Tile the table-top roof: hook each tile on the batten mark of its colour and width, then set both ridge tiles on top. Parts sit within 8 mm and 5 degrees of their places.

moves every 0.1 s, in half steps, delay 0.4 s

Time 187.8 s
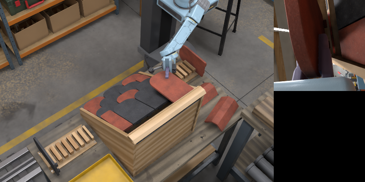C554 R545853518489486402513598484010e591828632

R499510503
hold
hold
hold
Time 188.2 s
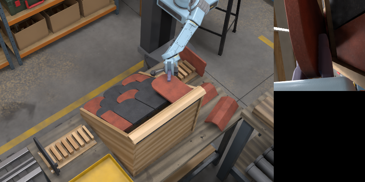C554 R547855516489485402512598484010e591831631

R498500501500500500510
R498500501500500500509
hold
hold
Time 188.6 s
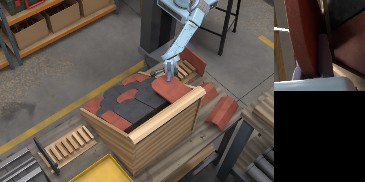C554 R547856516489485402512598484010e591832631

R496506506503500503500
R489518516506500506500
R481528525511500507500
R475536532514500510500e503496501
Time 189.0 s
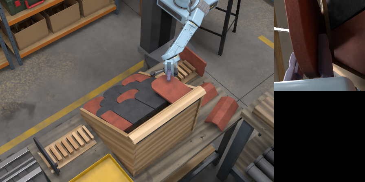C554 R547856516489485402513598484020e591832631

R472540535515500512500
R472542537514500510500
R472536537511500507500
R474530536508500504500
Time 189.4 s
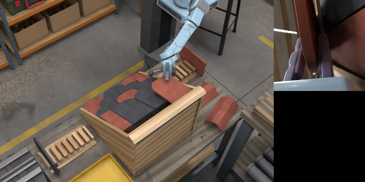C554 R544860519489490401508599489020e591831631

R479522539507500496500
R485508549512500485500
R497502560518500477500
R510500568523500473500
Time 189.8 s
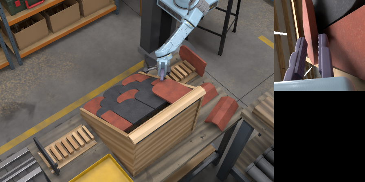C554 R538869527490498401501600498020e591830631

R526506571524500471500
R539510573524498471500
R552514573524498471500
R561516575523500469500
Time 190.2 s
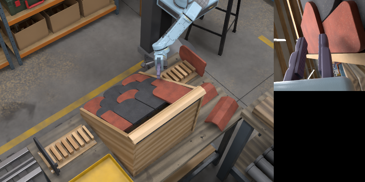C554 R536871539490510401513599508020e590822634

R563518576523500469500
R565520575526498470500e518444540
R565518575526498470500
R567518575526500470500
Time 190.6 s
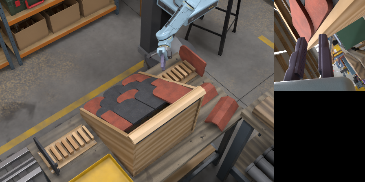C554 R544873555495528404534591525020e592806642

R565518575524500471500
R565518575524498471500
R566520577526498470500
R562518578524498471500
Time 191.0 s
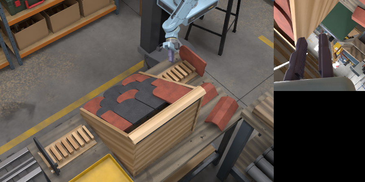C554 R558877572503545411552575540020e595793651

R555522577524500471500
R547524579524500471500e487480523
R536530583526498470500e480488515
R524534585524498471500
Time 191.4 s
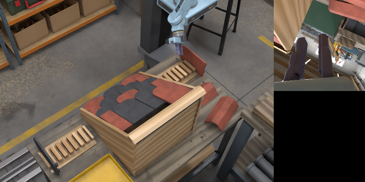C554 R573881590516560422567551553020e594782662

R508540588524500471500
R498544589524500471500
R492542578521498474500
R491532556515498482500
